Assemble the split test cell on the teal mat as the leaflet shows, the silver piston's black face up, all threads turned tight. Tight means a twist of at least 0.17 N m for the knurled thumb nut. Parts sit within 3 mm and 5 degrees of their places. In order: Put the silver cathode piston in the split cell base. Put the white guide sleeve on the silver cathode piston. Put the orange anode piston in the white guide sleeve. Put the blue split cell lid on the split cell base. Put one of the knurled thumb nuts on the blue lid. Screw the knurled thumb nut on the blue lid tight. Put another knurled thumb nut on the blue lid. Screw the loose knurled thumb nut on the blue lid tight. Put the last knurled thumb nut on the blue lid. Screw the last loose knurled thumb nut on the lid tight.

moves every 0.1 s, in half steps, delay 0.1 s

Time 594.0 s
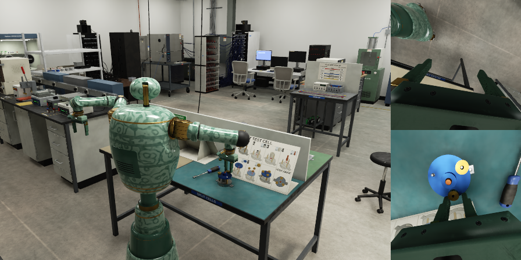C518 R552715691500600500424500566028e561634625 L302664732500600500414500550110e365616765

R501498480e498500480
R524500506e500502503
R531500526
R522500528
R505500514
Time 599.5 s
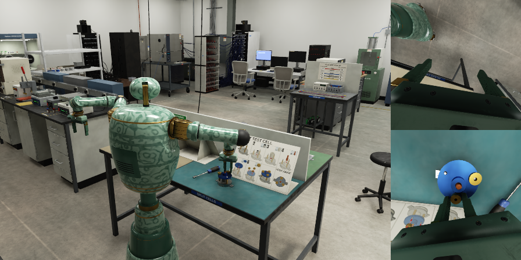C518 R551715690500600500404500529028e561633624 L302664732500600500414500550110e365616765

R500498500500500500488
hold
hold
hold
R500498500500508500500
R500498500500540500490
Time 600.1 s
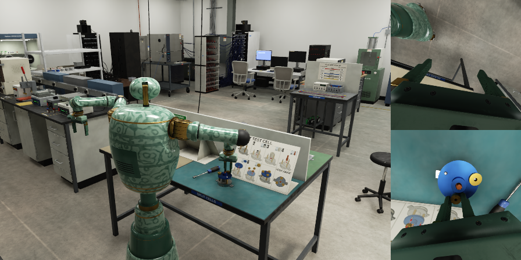C518 R551715690500600500404500529023e561633624 L302664731500600500414500550110e365616765

R500498500500574500500
R499498499500592500500
R499500499499596499500
R499500499499596499490
R499500499500588500490e500502500
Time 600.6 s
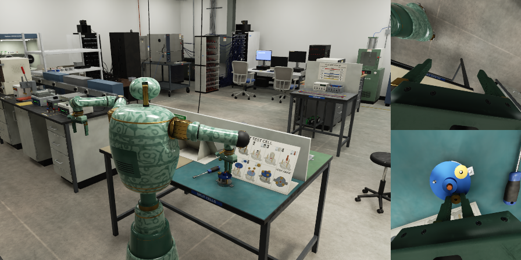C518 R551715690500600500439500579022e560634623 L302664731500600500414500550110e365616765

R499500499500558500490
R500500500500524500490
R500500500500506500490
R500500500500502500490
hold
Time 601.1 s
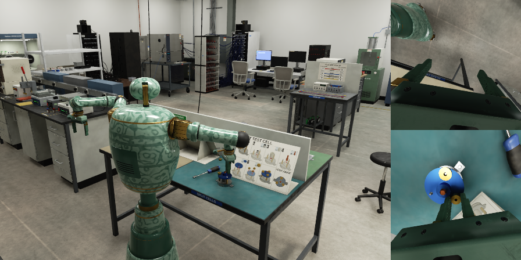C518 R551715690500600500477500597023e560635623 L302664732500600500414500550110e365616765

hold
R500500500500500500510
R500500500500500500509
hold
hold
R500490500
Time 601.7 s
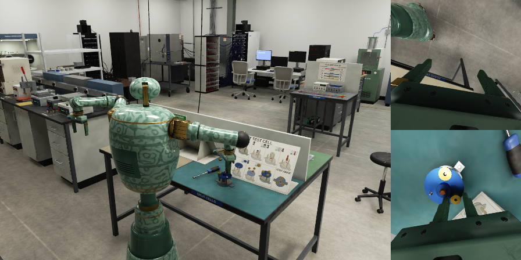C518 R551715690500600500477500597032e560635623 L302664732500600500414500550110e365616765

R500472500
R500456500
R499444499
R498448491500492500500
R497462484500478500500
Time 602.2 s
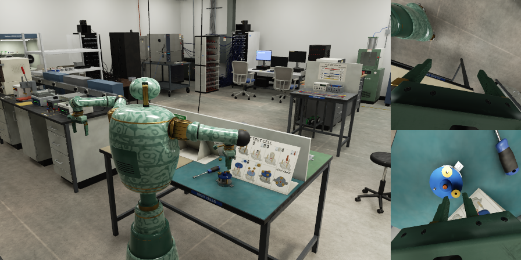C518 R551706690500600500477500597032e561632621 L302664732500600500414500550110e365616765

R496476477500470500500
R495484473499466501500
R495486473499464501500
R493486474500464500500
R493486474500466500500
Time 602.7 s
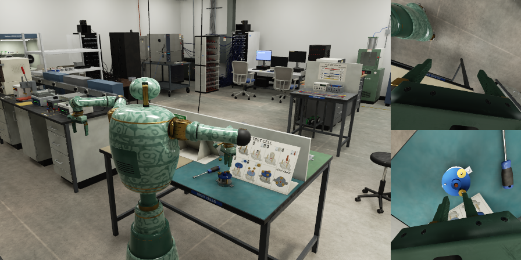C518 R550700683500600500450500587032e560629614 L302664731500600500414500550110e365616765

R493484471500466500500
R495484473499466501500
R495486473499466501500
R495486473500464500500
R495484473500464500500
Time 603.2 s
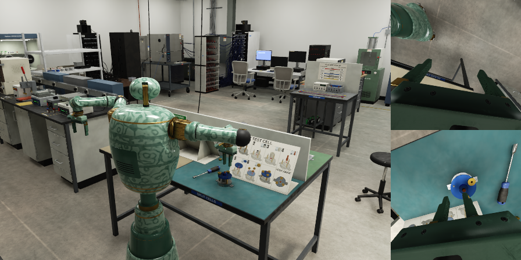C518 R548696676500600500425500567032e559626607 L302664732500600500414500550110e365616765

R495484473500466500500
R493486474500466500500
R493486474499466501500
R495484473499466501500
R494486476501468501500
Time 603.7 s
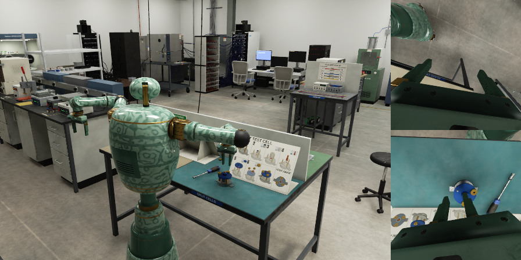C518 R547692670500600500408500540032e557625600 L302664731500600500414500550110e365616765

R496488477500472500500
R497490481500478500500
R498492489500484500500
R498496494500490500500
R499498496
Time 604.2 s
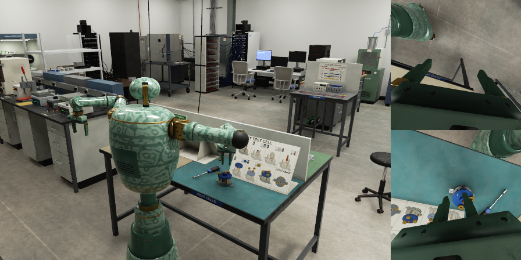C518 R546690665500600500402500519032e554624594 L302664731500600501414500550110e365616765

hold
hold
hold
B501504503
B505514512
R497498503 B511527524
